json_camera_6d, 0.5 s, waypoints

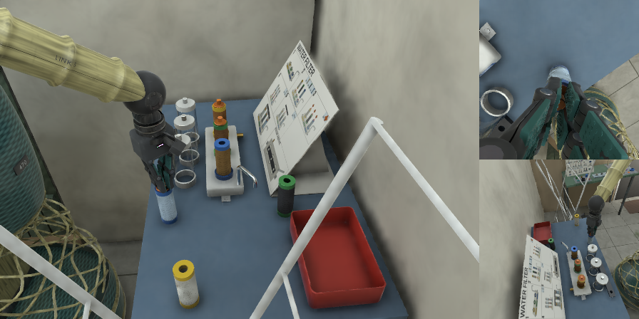R -182 48 883, 2 77 63, -77 42 -48, 8. Camera 721, -3 -78 -63
{"arm": {"position": [-0.182, 0.048, 0.883], "rotation": [0.638, 0.475, -0.606, -0.770, 0.418, -0.482], "gripper": 0.008}}

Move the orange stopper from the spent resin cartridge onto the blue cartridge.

{"arm": {"position": [-0.182, 0.049, 0.883], "rotation": [0.638, 0.476, -0.605, -0.770, 0.418, -0.482], "gripper": 0.034}}
